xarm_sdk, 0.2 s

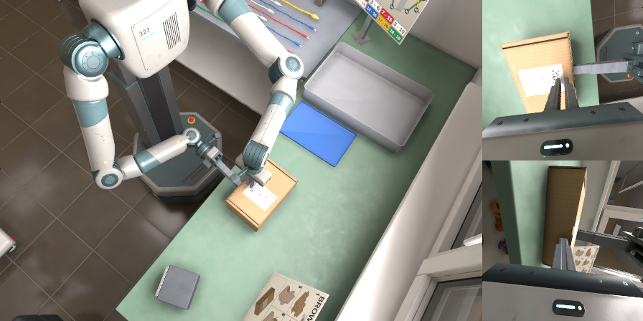R 567 -89 881, 97 2 -26, 26 0 97, 0. L 613 -67 919, 1 0 -100, -100 -2 -1, 9. Base. Camera 851 -450 2123, -25 32 -91, 74 67 4
right.set_servo_cartesian([566.8, -88.7, 880.6, 105.0, -0.1, 91.2])
right.set_gripper_position(0)
left.set_servo_cartesian([613.0, -66.8, 919.0, -179.6, 0.1, -88.9])
left.set_gripper_position(61)
base.move(0.0, 0.0, 0.0)

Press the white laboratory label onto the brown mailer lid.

right.set_servo_cartesian([549.8, -111.1, 894.1, 108.2, -0.2, 91.2])
right.set_gripper_position(266)
left.set_servo_cartesian([608.8, -28.3, 956.9, -180.1, 0.3, -86.9])
left.set_gripper_position(327)
base.move(0.1, 0.0, 0.0)
